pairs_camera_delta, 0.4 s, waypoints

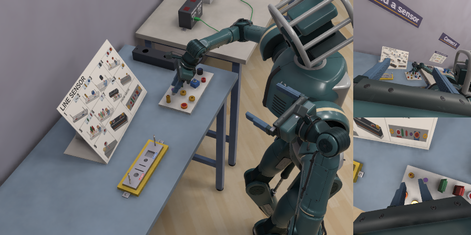R -7 -129 1914, -40 66 63, -11 -72 69, 32. L 235 -41 1206, -65 -47 60, 72 -64 27, 110. Base. Camera 1388, -6 -69 -72

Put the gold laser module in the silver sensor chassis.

R: position x=-28 y=+42 z=+36 | L: position x=+0 y=+0 z=+0 | base forward=+0 left=+0 turn_left=+0.0
